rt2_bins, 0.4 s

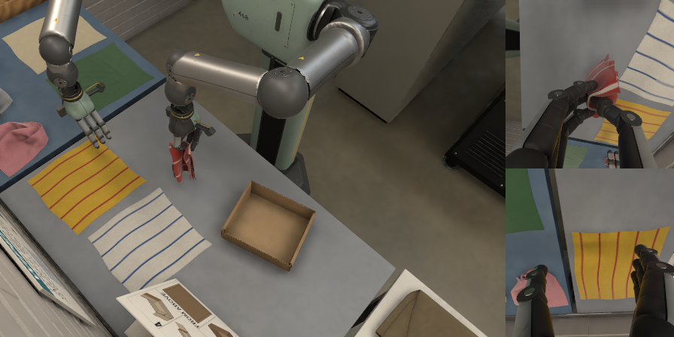R 576 -306 127, 1 1 -100, 4 100 1, 126, tips 0 -76 145, 23 74 146, 0 74 146, -23 74 147. L 442 -9 176, 0 1 -100, 99 13 0, 2, tips 0 10 145, 23 2 146, 0 -10 148, -23 3 143. Base. Camera 903 499 1202, -44 -26 -86, -62 78 8

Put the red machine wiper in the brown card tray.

0 128 128 128 128 128 128 0 128 128 128 128 128 128 128 128 128 128 128 128 134 146 127 128 127 187 255 128 128 128 128 128 128 128 128 128 128 128 128 128 128 128
